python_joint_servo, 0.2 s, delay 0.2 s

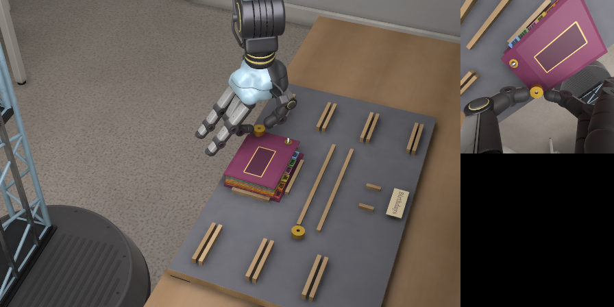R joints -27 72 -19 107 87 19 73, 608 96 73, 1 1 -100, -76 -65 -1, 24, tips 0 -25 158, 30 123 158, 0 22 160, -30 120 161. Torso joints 852. Camera 867 -978 1002, -21 71 -67, 96 28 -1
arm.servo_j([-0.468, 1.259, -0.338, 1.870, 1.517, 0.333, 1.280])
arm.gripper.move(0.024)
arm.move_thumb(0.000, -0.025, 0.158)
arm.move_index(0.030, 0.123, 0.158)
arm.move_middle(0.000, 0.022, 0.160)
arm.move_ring(-0.030, 0.120, 0.161)
torso.move(0.852)

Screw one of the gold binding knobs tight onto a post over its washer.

arm.servo_j([-0.435, 1.248, -0.301, 1.864, 1.440, 0.300, 0.621])
arm.move_index(0.030, 0.126, 0.155)
arm.move_ring(-0.030, 0.123, 0.158)
torso.move(0.851)
